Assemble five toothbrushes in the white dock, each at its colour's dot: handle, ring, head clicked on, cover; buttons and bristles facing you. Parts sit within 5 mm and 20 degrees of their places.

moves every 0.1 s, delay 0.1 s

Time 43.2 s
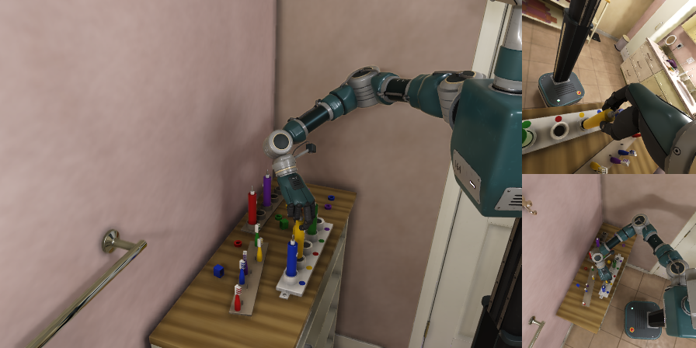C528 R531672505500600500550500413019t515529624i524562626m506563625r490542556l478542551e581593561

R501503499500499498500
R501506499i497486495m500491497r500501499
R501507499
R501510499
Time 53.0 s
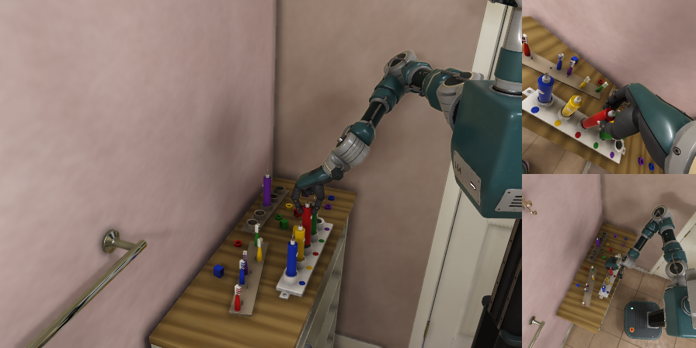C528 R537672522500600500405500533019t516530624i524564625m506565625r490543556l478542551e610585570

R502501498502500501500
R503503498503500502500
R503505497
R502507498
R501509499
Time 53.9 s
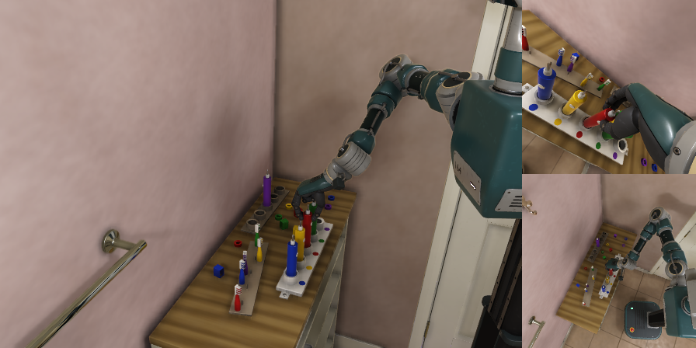C528 R538677521498600502405498533019t516530624i524564625m506565625r490543556l478542551e606588569

R501505499
R501502499
hold
R501500499
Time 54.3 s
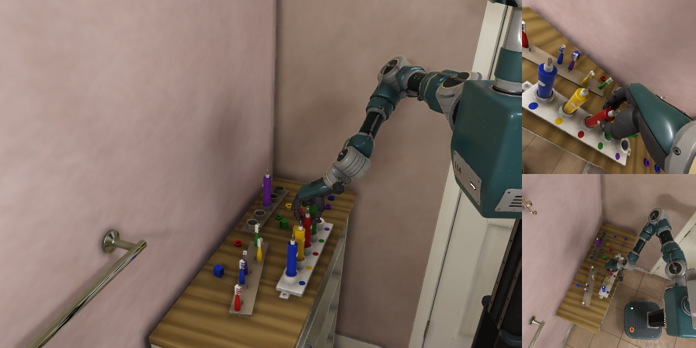C528 R538680521498600502405498533019t516530624i524564625m506565625r490543556l478542551e605589569

hold
Rt501515496i499492498m500492497
Rt500505499i500497499m500497499
Rt500499500i500501500m500501500
Rt500499500i500502500
Rt500499500i499502500m500502500
Rt500498500i500502500m500502500
Rt500494500i500506500m500506500r500499501l500499501
Rt500491500i500508500m500508500r500497503l500500503
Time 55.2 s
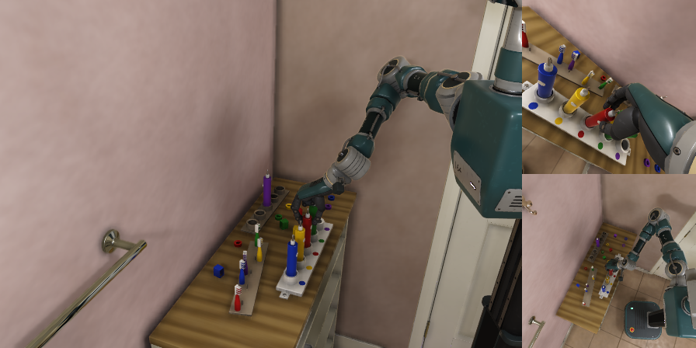C528 R538681521498600502405498533025t515527624i524567625m506568625r490543556l478542551e605589569

Rt500493500i500506500m500505500r500498506l500499503
Rl501498506
Rr500500503
Rr500500502l500500503
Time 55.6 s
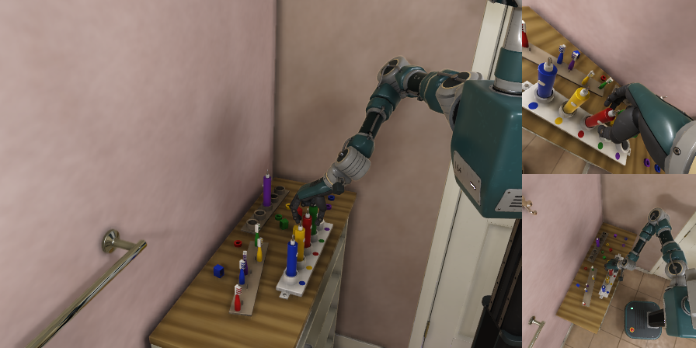C528 R538681521498600502405498533039t515520624i524574625m506574625r490540562l478540556e605589569

Rr500500502l500500502
Rr500500502
R501499499r500500502
R501493499r500500502l501500501
R501485499
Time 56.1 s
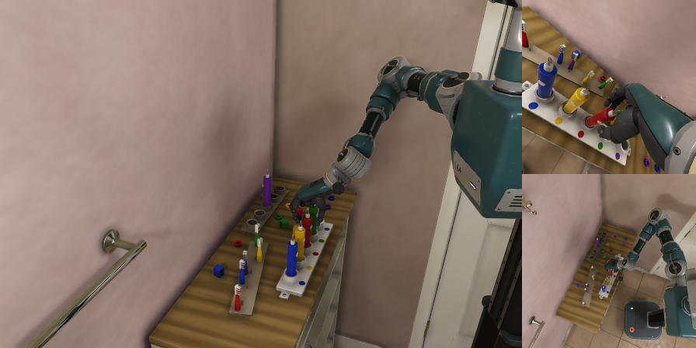C528 R538680521498600502405498533040t515519624i524574625m506574625r490540565l478539559e605589569

R501470499
R500460501501502500500
R493463516500506500500
R486475533500511500500
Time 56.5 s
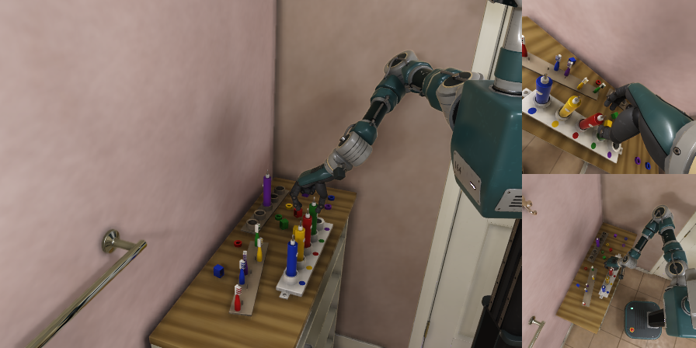C528 R538670522498600503406497533040t515519624i524574625m506574625r490540566l479539560e610585570

R480487547499514500500
R478495552499514500500
R478499554500513500500
R478500553500513500500
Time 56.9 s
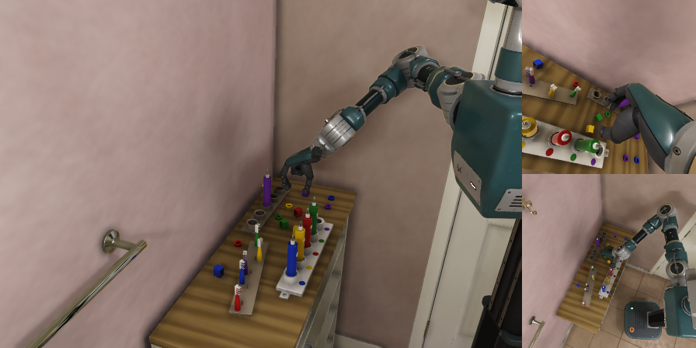C528 R529663542499600501414498551040t515519624i524574625m506574625r490540566l479539560e615581570

R478500552500513500500
R477499553500513500500
R478499553500513500500
R478500552500513500500e483504499
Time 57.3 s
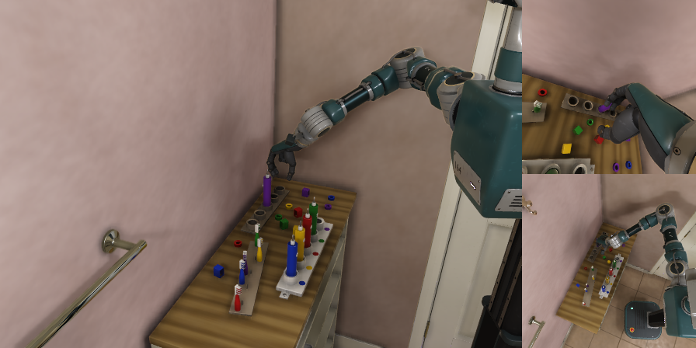C528 R519663564500600501425499566040t515519624i524574625m506574625r490540566l479539560e613582570

R480503549500512500500e480503499
R482505543501511500500
R488507530501508500500
R495509516500505500500
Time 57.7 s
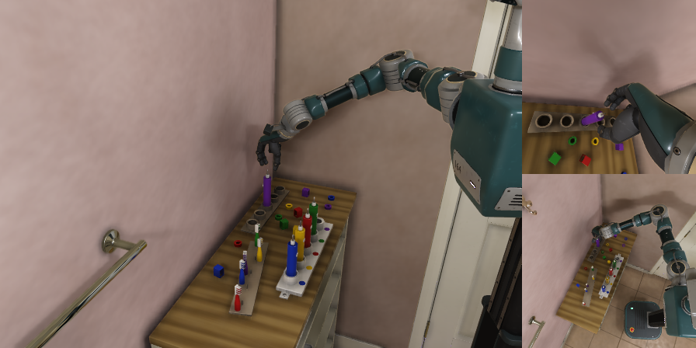C528 R511665583501600500437500577040t515519624i524574625m506574625r490540566l479539560e605584569

R499506505
hold
hold
hold
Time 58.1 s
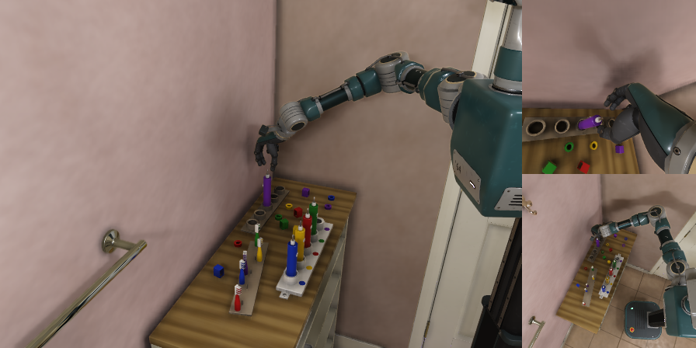C528 R510667586501600500439501579040t515519624i524574625m506574625r490540566l479539560e602585569

R501506498t500503500i500498500m500498500
R502514498t500506499i500497499m500497499l500500499
R502523499t500502500i500498500m500498500l500499500
R502528499t500506499i500497500m500497499l500500499
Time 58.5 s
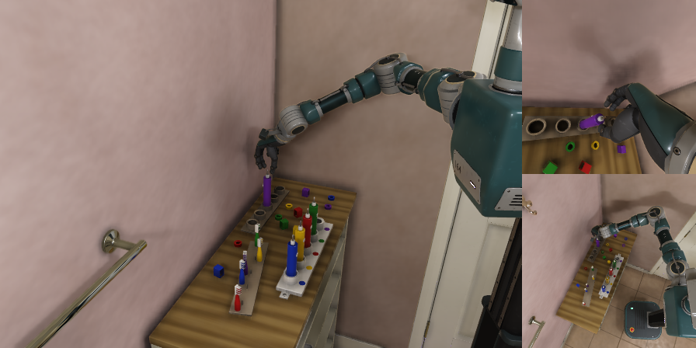C528 R510671585501600500439501579034t515523624i524572625m506572625r490540566l479539559e601586568

R502526498t500499500i500500501m500500501l500500501
R502520498
R501510499i500501500
hold
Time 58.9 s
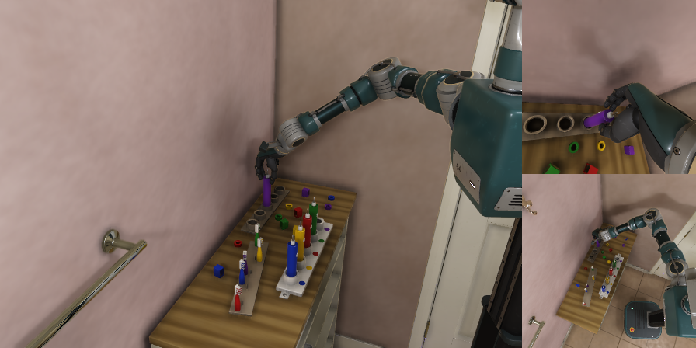C528 R510681585501600500438501579033t515523624i524572626m506572626r490540566l479539560e598589567

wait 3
Rt500502500i500497500m500496499
Rt500504500i500495500m500494499
Ri500495500m500494500
Rt500503500i500495500m500495500
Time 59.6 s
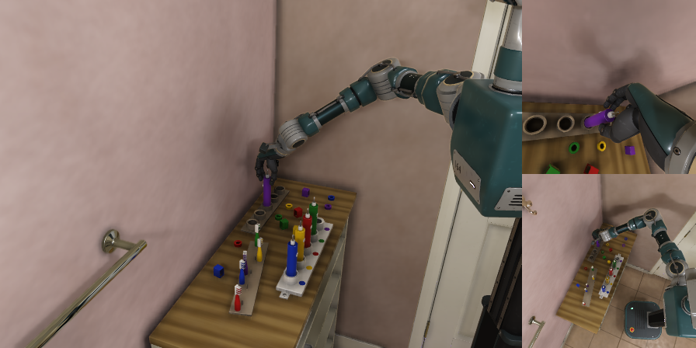C528 R510682585500600500439500579032t515523624i524570625m506570625r490540566l479539560e597590567

Rt500503500i500495500m500495500
Ri500495500m500495500
Rt500498500i500495500m500500499
Rt500501500i500499500m500499500l500500499
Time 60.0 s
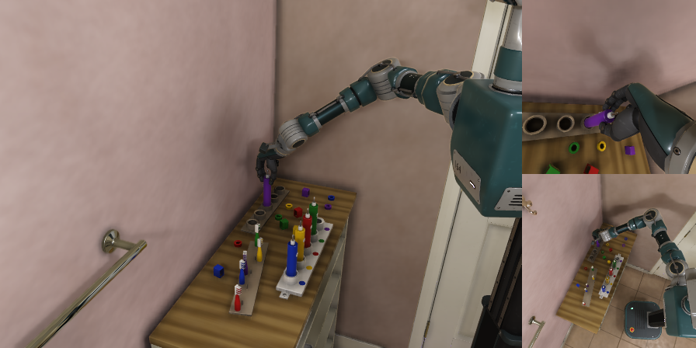C528 R510681585500600500439500579022t515526624i524563626m506563626r490540566l479539560e597590567

Rt500510498i499497499m500496498r500500499l500500498
Rt501519495i499494497m500492497r500500497l501500497
R502498498t501516496
R501492498i499492498m499492497r500500497l501501497
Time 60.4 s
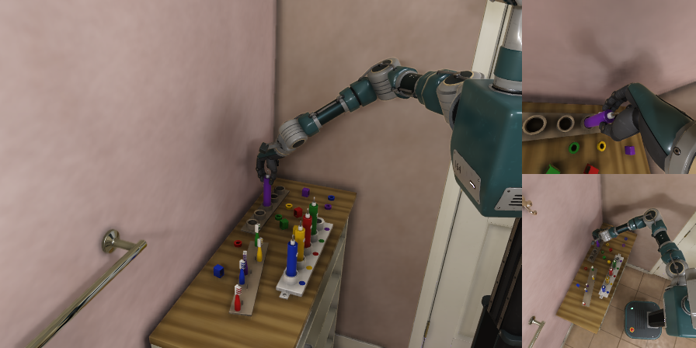C528 R510681586500600500439500579020t515527624i524562625m507563625r490540565l479539558e597590567

R501485498501499500500r500500497
R502479498501492501500l500500498
R503477497500483501500m500492497r500500497l500500498
R506480496499475500500t502517495i498492497m500491496l500500498
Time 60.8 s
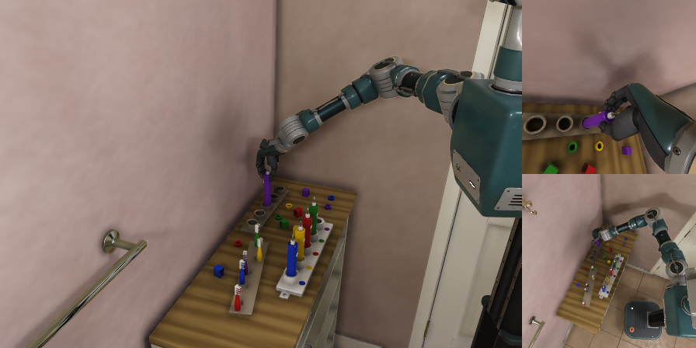C528 R510677585500600501435500576019t515528624i524561626m506562625r490540561l479540555e600588568

R509485493500470500500t502519494i498491497m500490496r500501497l500501498
R512491490500469500500t502521494i498490497m500489496l500501498
R514495488500469500500r500501498l500501498
R515497487500470500500r500501498
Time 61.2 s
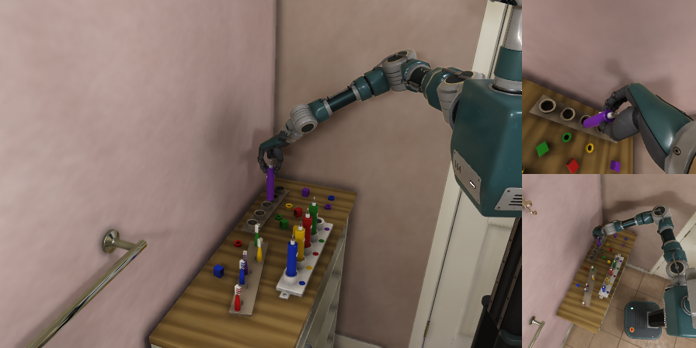C528 R513671583500600500411500546019t515528624i524561625m506562625r490541558l479541553e609583570

R515498488500471500500i498490496l500501499
R515498488500472500500
R515498488500473500500m499489495r499502499
R515498487500472500500
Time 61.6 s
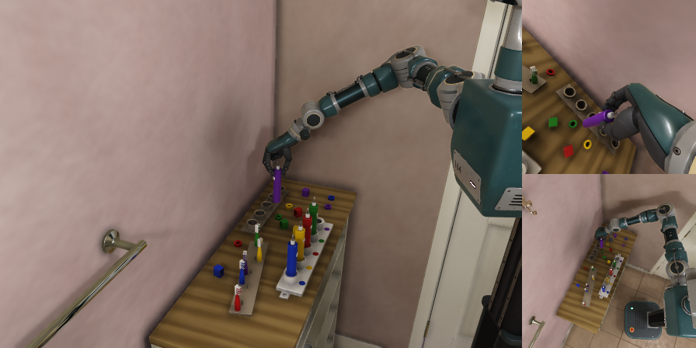C528 R519670579501600500400501507019t515528624i524561625m507562626r490541556l478542551e614581570

R515498486500470500500
R515497485500469500500
R516497485499468500500
R517497485499468500500
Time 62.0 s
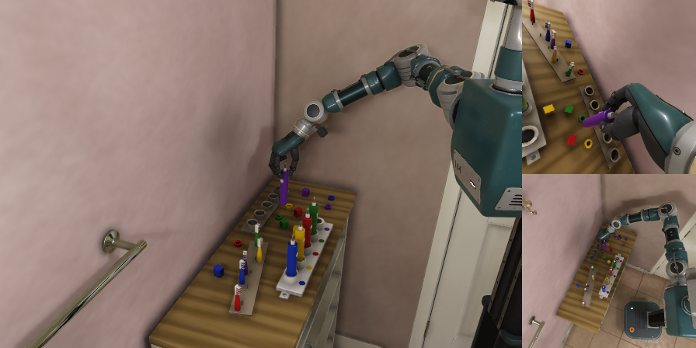C528 R525670574500600501405501468019t515528624i524561625m506562625r490543556l478542551e616580570

R517497485500467500500
R517498486500468500500
R517498486500468500500
R516498486500468500500
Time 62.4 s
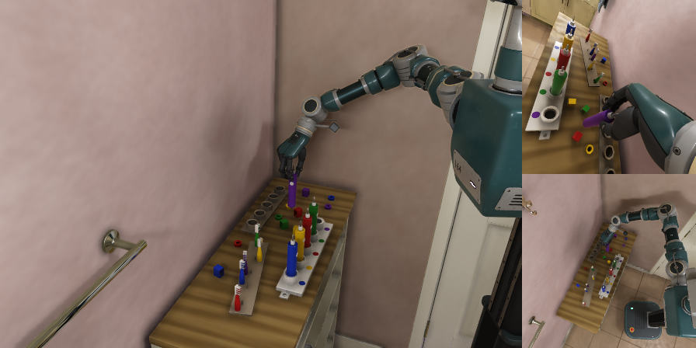C528 R531669569500600501429501429019t515528624i524561625m506562625r490543556l478542551e615581570

R517498486500468500500
R517498486500468500500
R517497486500468499500
R516497486500468499500
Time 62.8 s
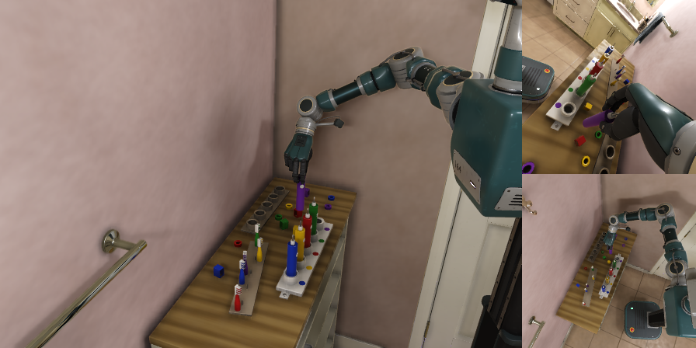C528 R538669564499600500467500406019t515528624i524561625m506562625r490543556l478542551e612582570

R516498486500469499500
R516498486500469500500e488502500
R517498487500469500500e489500500
R517499487500469500500
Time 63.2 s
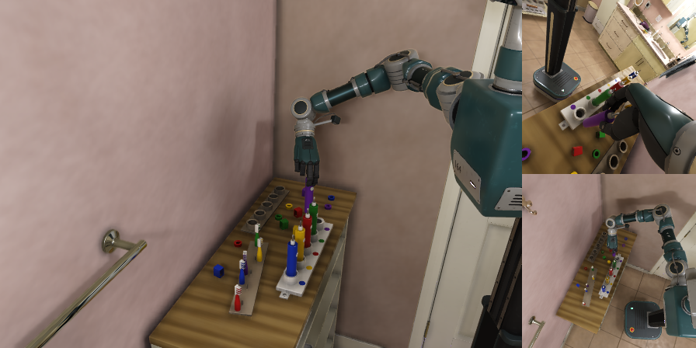C528 R544669559500600501511501401019t515528624i524561625m506562625r490543556l478542551e609583570

R515502487500471499500
R512505489500475499500
R508508493500483499500
R505507496500490500500
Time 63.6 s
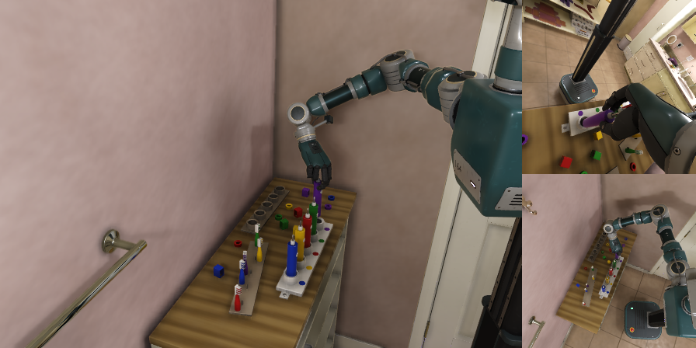C528 R549669555500600500546500411019t515528624i524561625m506562625r490543556l478542551e605584569

R503504498500496500500
hold
hold
R501499499500500500500
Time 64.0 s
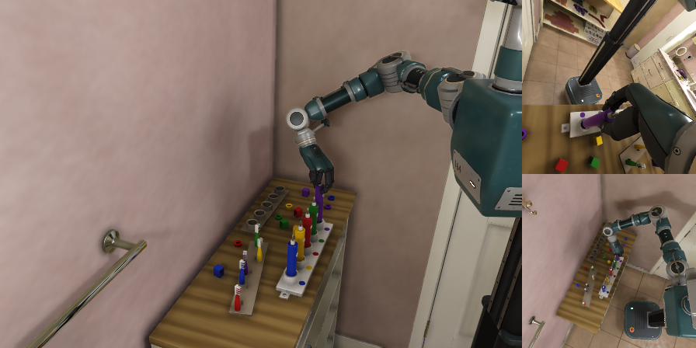C528 R551672554500600500557500418019t515528624i524561625m506562625r490543556l478542551e604585569

hold
hold
R501501498501500501500
R502503498501500502500
R502505499
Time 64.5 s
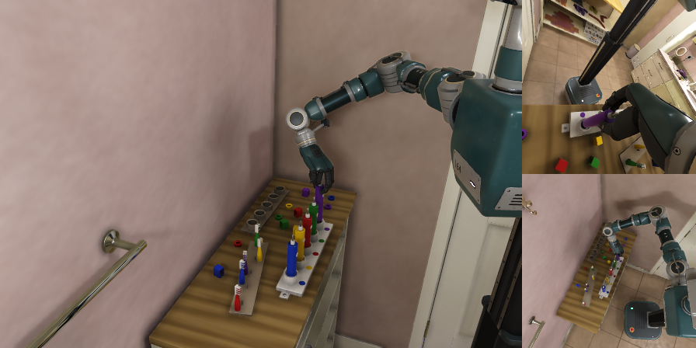C528 R551672554500600500557500418019t515528624i524561625m506562625r490543556l478542551e604585569

R502507499500500501500
R501510499
R501511499
R501511499
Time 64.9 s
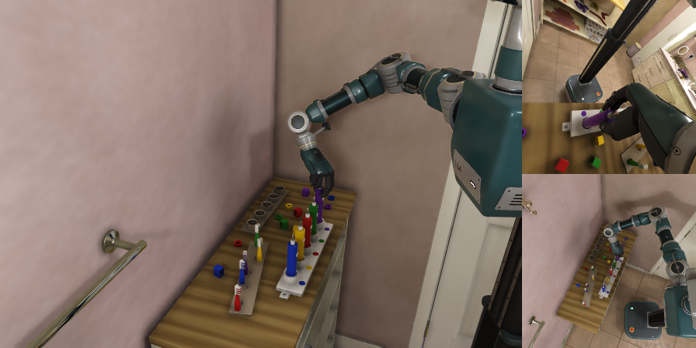C528 R551675554498600501557502418019t515528624i524561625m506562625r490543556l478542551e604586569

R501510498
R501508498
R501505499
R501502499
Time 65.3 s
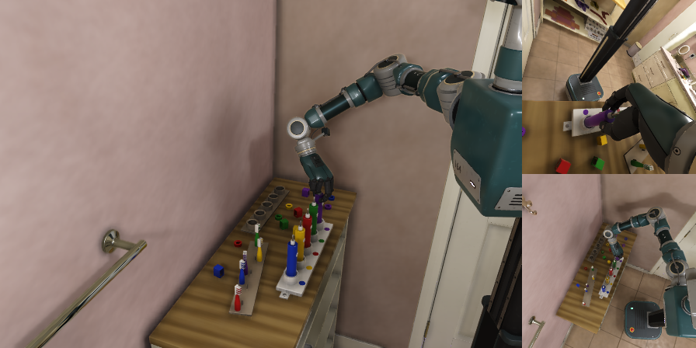C528 R551680554498600501557502418019t515528624i524561625m506562625r490543556l478542551e602587568

hold
Rt501521493i499491497
hold
R501501499t500516495i499493498m500492497
R501500499t500505499i499498499m500497499
R501499499t500499500i499501500m500501500
Rt500499500i499501500m500501500
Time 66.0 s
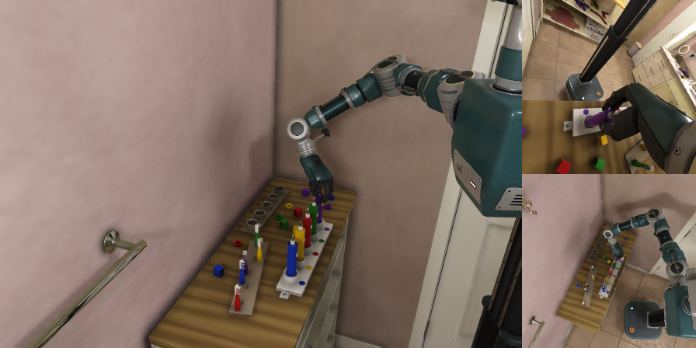C528 R551680554498600501557502418020t515527624i524562625m506562625r490543556l478542551e601587568

R501498498t500498500i500502500m500502500
R501493498t500498500i500502500m500502500
R501485498t500495500i500507500m500507500r500499501l500499501
R501472499t500493500i500510500m500510500r500499502l500500503
R502462501500502500500t500495500r500498506l500499504
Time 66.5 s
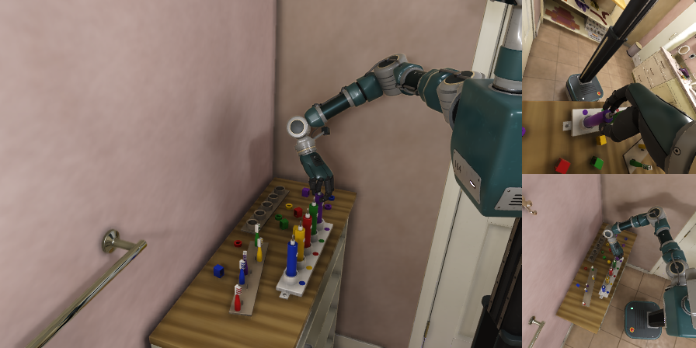C528 R551678554498600501558502418027t515524624i524566625m506566625r490543556l478542551e603586569

R505461510500508500500r500499504l501497504
R510470521500514500500r501497504l501498505
R514491530500519500500r500498503
R516512534499520500500r500499503
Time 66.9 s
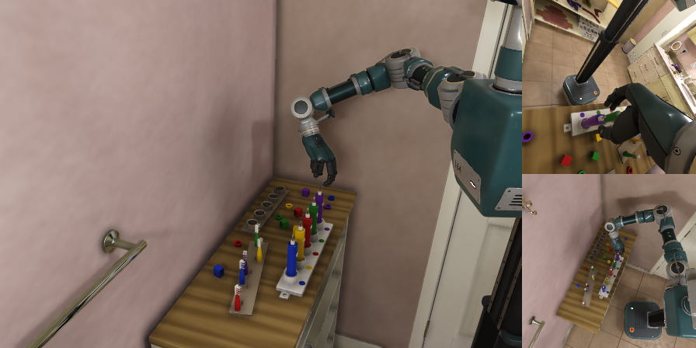C528 R552665556498600501552502414040t515519624i524574625m506574625r490541561l478539556e611582570

R515529532499520499500l501500502
R513538529500519500500r500500502
R512543526501519500500r500501502
R513543526501520500500
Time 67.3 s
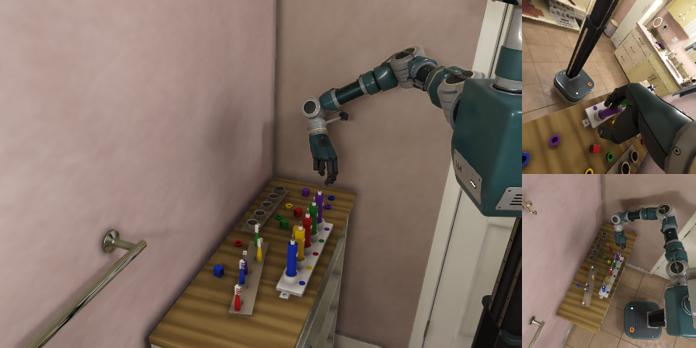C528 R558673571499600500523500403040t515519624i524574625m506575625r490539564l479539559e613582570

R513543526500520500500
R513543526500519500500
R511542524501517500500
R509539519501515500500
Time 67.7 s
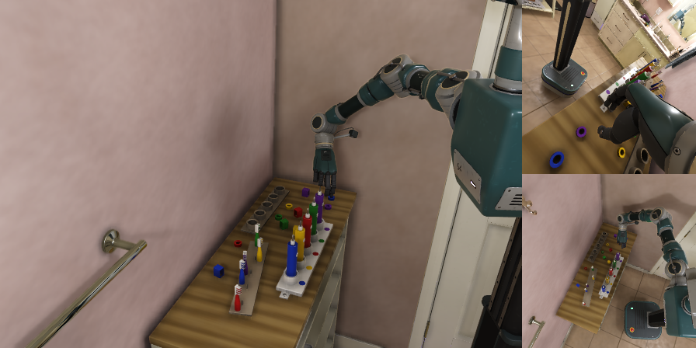C528 R563691583500600500495500400040t515519624i524574625m506575625r490540566l479539560e607589569

R506530511501510500500
R504519504500506500500e492528492
R502508500
hold
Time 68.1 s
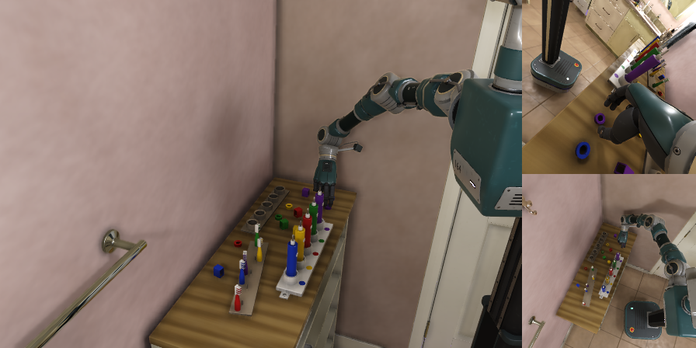C528 R565704589500600500480500402040t515519624i524574625m506575625r490540566l479539560e601601566

hold
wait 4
R501498498
hold
hold
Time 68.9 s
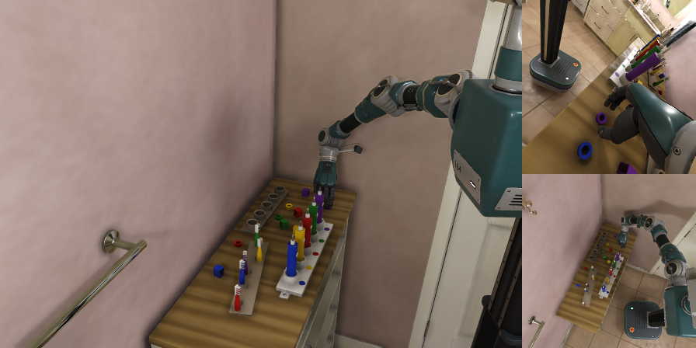C528 R565705589500600500479500402040t515519624i524574625m506575625r490540566l479539560e602602565

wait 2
Re503507497
hold
Re505510497
Re506511497
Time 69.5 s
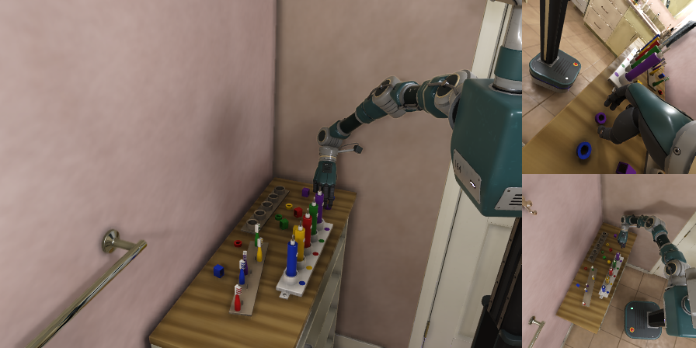C528 R565705589500600500479500402040t515519624i524574625m506575625r490540566l479539560e603603565

hold
Re505510496
Re505512496
Re505513496
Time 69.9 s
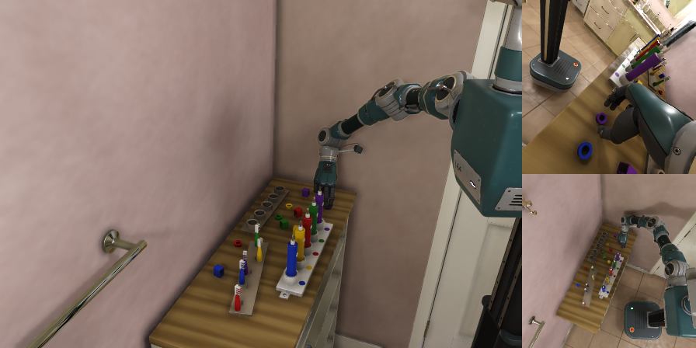C528 R565705589500600500479500402040t515519624i524574625m506575625r490540566l479539560e606605565

Re504512495
hold
R501498498e503512495
Re504514495
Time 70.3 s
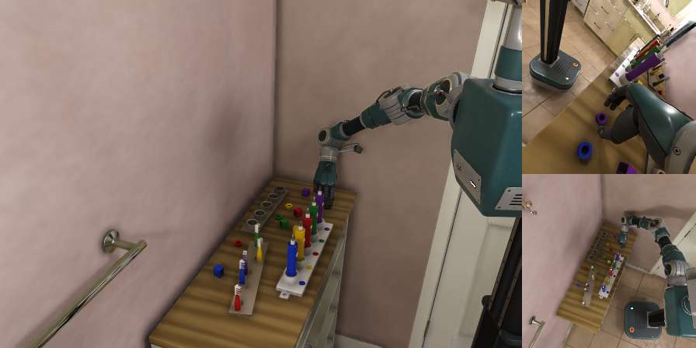C528 R565705589500600500479500402040t515519624i524574625m506575625r490540566l479539560e609608564

Re504515494
Re502513494
Re502514494
Re501513494
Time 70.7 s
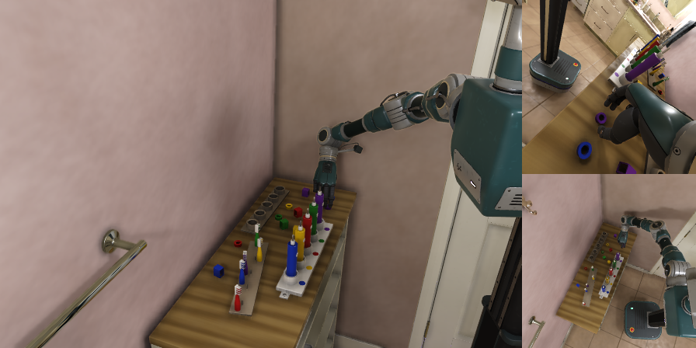C528 R565705589500600500479500402040t515519624i524574625m506575625r490540566l479539560e611613562

hold
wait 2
Rt500501500i500499500m500499500
R501500498t500505500i500495500m500495500
R501503498
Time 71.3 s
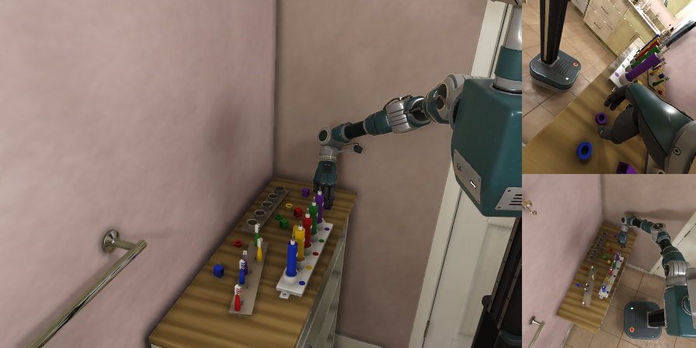C528 R565705589500600500479500402040t515519624i524574625m506574625r490540566l479539560e612615561

R501505498t500501500i500499500m500499500
R501505498t500506499i500497499m500497499r500500499l500500499
R502504498t500501500i500499500m500499500r500500501l500500499
R502504497t500505499i500497500m500496499r500501500
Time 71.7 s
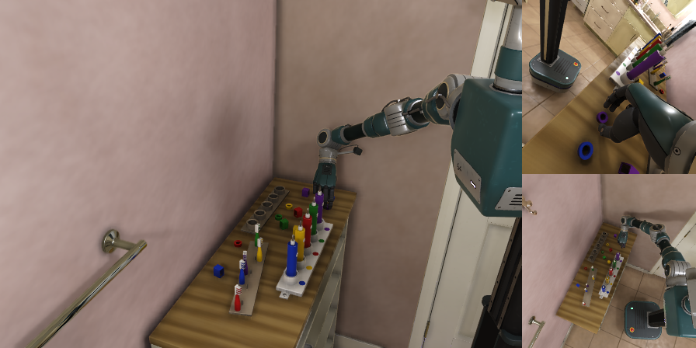C528 R565707589500600500479500402032t515523624i524570625m506571625r490540566l479539560e610617560

R502504497t500499501i500501501m500500501r500500501l500500501
R501505498m500501500l500500501
R502504498i500501500
hold
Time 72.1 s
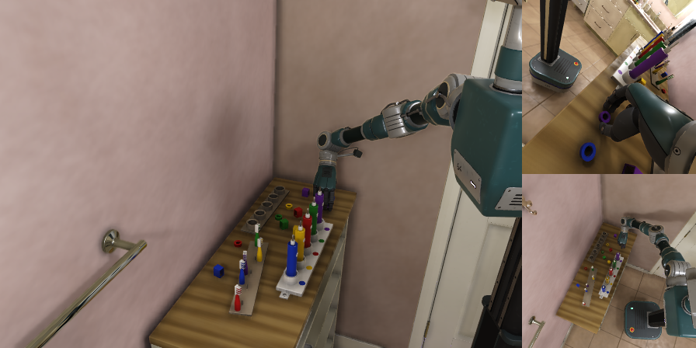C528 R565709589500600500479500402029t515525624i524569626m506569625r490540566l479539560e609619559

R502498498t499499500
hold
hold
hold
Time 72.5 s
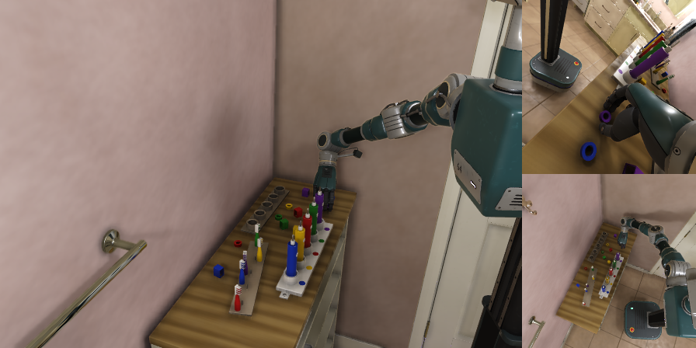C528 R565709589500600500479500402030t515524625i524569625m506570625r490540566l479539560e609619559

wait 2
Rt500505500i500496500m500496500
Ri500495500
Rt500506500i500495500m500496500
Rt500505500i500495500m500496500
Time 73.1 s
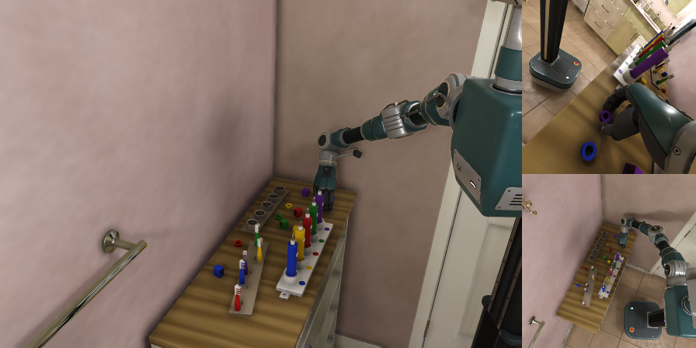C528 R565709589500600500479500402024t515527625i524566625m506567625r490540566l479539560e609619559

Rt500505500i500495500m500496500
Rt500499500i499500500m500496500
Rt500503499i499498499m501500500
Rt501508498i499496499m500498499r500500499l500500499
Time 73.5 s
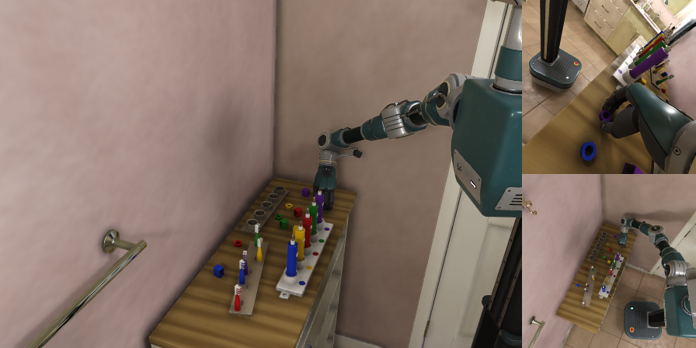C528 R565709589500600500479500402019t515529625i524563626m506563625r490540566l479539560e609619559

Rt501513497i500494499m500497499r500500497l501500497
Rm500496498
R501497498t501510497i499493498r500500497l501501497
R502492498501501500500r500500497l501500497
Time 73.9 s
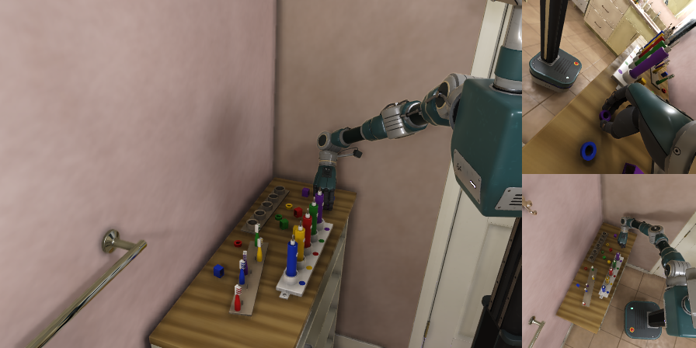C528 R565709589500600500479500402017t515531625i524564626m506563625r490540564l479539557e609619559

R501485497501504500500r500500497l500500498
R501476494500509500500i499494498r500500497l500500498
R499471490500513501500
R497468486500514501500t501511497r500501497l500501498e527461514
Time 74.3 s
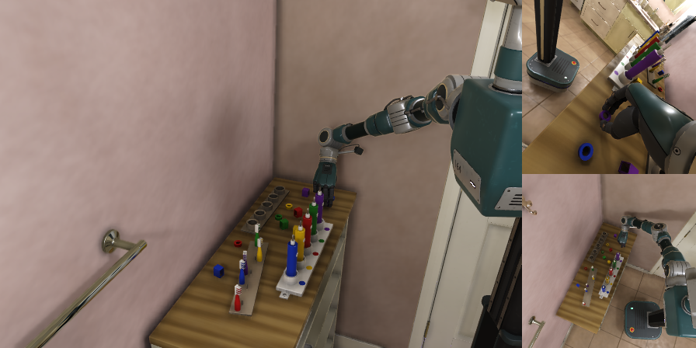C528 R565704588501600500473501404017t515531624i524563626m507563625r490540561l479539555e615614562

R496469484500515501500t502512497i499493498l500501498e519454514
R496474486500513500500t501511497r500501498l500501498e509458511
R498481488500510500500t502512497r499501498
R499485491499507500500t501511497l500501499e501478504
